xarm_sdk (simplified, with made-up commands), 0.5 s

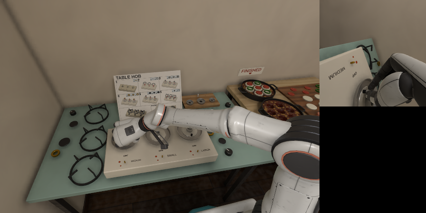R 513 443 112, 49 18 -85, -24 97 7, 0, tips 22 56 176, 23 78 178, 9 64 88, -14 61 79, -31 59 72. Base. Camera 24 366 762, 73 -15 -67, -21 -98 0
arm.set_servo_cartesian([513.0, 443.2, 112.1, 175.4, 31.3, -168.3])
arm.set_gripper_position(0)
arm.move_thumb(21.5, 55.7, 176.2)
arm.move_index(23.0, 78.4, 177.8)
arm.move_middle(9.4, 64.5, 88.5)
arm.move_ring(-14.4, 61.3, 79.3)
arm.move_little(-31.3, 59.4, 72.2)
base.move(0.0, 0.0, 0.0)

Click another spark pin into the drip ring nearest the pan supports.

arm.set_servo_cartesian([513.7, 443.2, 114.3, 175.4, 31.4, -168.3])
arm.move_thumb(22.8, 64.6, 173.2)
arm.move_index(23.9, 69.3, 174.8)
arm.move_middle(9.4, 64.5, 88.6)
arm.move_ring(-14.6, 61.5, 79.1)
arm.move_little(-30.6, 59.3, 72.3)
base.move(0.1, 0.2, 0.0)
